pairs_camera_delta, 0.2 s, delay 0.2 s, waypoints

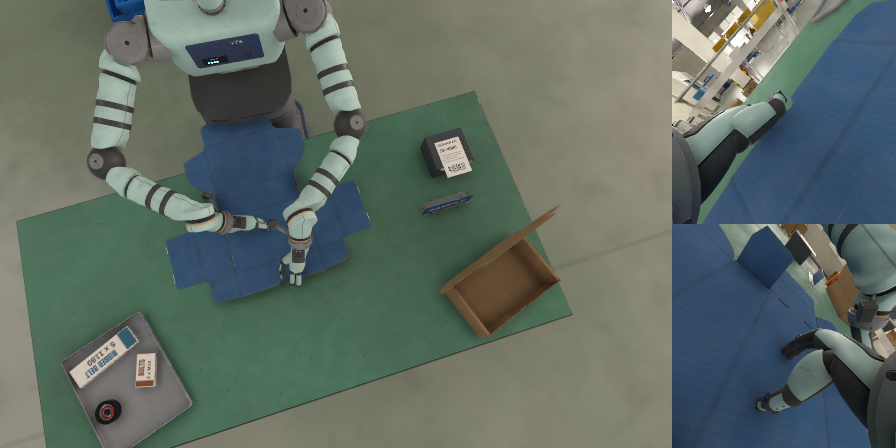R -253 12 1280, 1 25 97, 100 -3 0, 67, tips 13 -1 104, 18 79 105, 5 79 105. L -116 134 1257, -6 35 93, -2 -94 35, 0, tips 46 -76 57, 20 -69 88, 4 -71 94. Base. Camera 1259, 0 -25 -97

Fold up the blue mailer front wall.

R: position x=-1 y=+3 z=+10 rotation rx=+0.1 ry=-0.1 rz=+0.1 grip=-2 thumb thumb_x=+1 thumb_y=+3 thumb_z=+1 index index_x=+0 index_y=+0 index_z=+0 middle middle_x=-1 middle_y=+1 middle_z=+2 | L: position x=+0 y=-27 z=-24 rotation rx=+0.2 ry=+0.4 rz=+2.2 thumb thumb_x=+0 thumb_y=+0 thumb_z=+0 index index_x=-1 index_y=+0 index_z=+1 middle middle_x=+0 middle_y=-1 middle_z=+1 | base forward=+0 left=-1 turn_left=+0.0
